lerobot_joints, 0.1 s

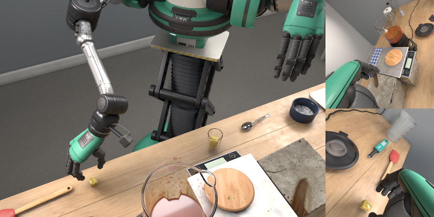R joints 98 10 -114 59 -112 71 -86, 651 -84 74, 0 0 -100, 81 -58 0, 43, tips 15 18 124, 21 76 125, 4 76 125, -12 76 122, -27 79 109. L joints 18 110 20 116 106 -79 31, 393 332 395, 0 0 -100, -100 0 0, 96, tips 15 12 123, 21 -106 124, 4 -106 125, -13 -107 122, -28 -104 102. Torso joints 321. Camera 1017 274 822, -64 -24 -73, -35 94 0
{"right_j1.pos": 98.2, "right_j2.pos": 9.7, "right_j3.pos": -114.0, "right_j4.pos": 59.3, "right_j5.pos": -111.9, "right_j6.pos": 71.4, "right_j7.pos": -86.2, "right_grip.pos": 44, "right_thumb_x.pos": 14.6, "right_thumb_y.pos": 18.2, "right_thumb_z.pos": 124.2, "right_index_x.pos": 21.0, "right_index_y.pos": 75.7, "right_index_z.pos": 125.4, "right_middle_x.pos": 4.1, "right_middle_y.pos": 75.8, "right_middle_z.pos": 125.4, "right_ring_x.pos": -12.4, "right_ring_y.pos": 76.2, "right_ring_z.pos": 121.8, "right_little_x.pos": -27.2, "right_little_y.pos": 79.0, "right_little_z.pos": 109.3, "left_j1.pos": 17.9, "left_j2.pos": 110.3, "left_j3.pos": 20.3, "left_j4.pos": 115.5, "left_j5.pos": 105.8, "left_j6.pos": -79.3, "left_j7.pos": 31.5, "left_grip.pos": 100, "left_thumb_x.pos": 15.0, "left_thumb_y.pos": 11.9, "left_thumb_z.pos": 123.1, "left_index_x.pos": 21.1, "left_index_y.pos": -105.6, "left_index_z.pos": 124.2, "left_middle_x.pos": 4.0, "left_middle_y.pos": -106.2, "left_middle_z.pos": 125.3, "left_ring_x.pos": -12.6, "left_ring_y.pos": -106.9, "left_ring_z.pos": 121.5, "left_little_x.pos": -28.2, "left_little_y.pos": -104.4, "left_little_z.pos": 102.2, "t1.pos": 320.7}

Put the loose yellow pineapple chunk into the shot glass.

{"right_j1.pos": 95.7, "right_j2.pos": 8.4, "right_j3.pos": -114.8, "right_j4.pos": 56.9, "right_j5.pos": -112.9, "right_j6.pos": 69.8, "right_j7.pos": -85.2, "right_grip.pos": 42, "right_thumb_x.pos": 15.6, "right_thumb_y.pos": 18.2, "right_thumb_z.pos": 124.2, "right_index_x.pos": 21.0, "right_index_y.pos": 74.7, "right_index_z.pos": 125.4, "right_middle_x.pos": 4.1, "right_middle_y.pos": 74.8, "right_middle_z.pos": 125.4, "right_ring_x.pos": -12.4, "right_ring_y.pos": 72.2, "right_ring_z.pos": 121.8, "right_little_x.pos": -27.2, "right_little_y.pos": 74.0, "right_little_z.pos": 109.3, "left_j1.pos": 17.8, "left_j2.pos": 110.4, "left_j3.pos": 20.3, "left_j4.pos": 115.5, "left_j5.pos": 105.8, "left_j6.pos": -79.2, "left_j7.pos": 31.5, "left_grip.pos": 100, "left_thumb_x.pos": 15.0, "left_thumb_y.pos": 11.9, "left_thumb_z.pos": 123.1, "left_index_x.pos": 21.1, "left_index_y.pos": -105.6, "left_index_z.pos": 124.2, "left_middle_x.pos": 4.0, "left_middle_y.pos": -106.2, "left_middle_z.pos": 125.3, "left_ring_x.pos": -12.6, "left_ring_y.pos": -106.9, "left_ring_z.pos": 121.5, "left_little_x.pos": -28.2, "left_little_y.pos": -104.4, "left_little_z.pos": 102.2, "t1.pos": 320.7}
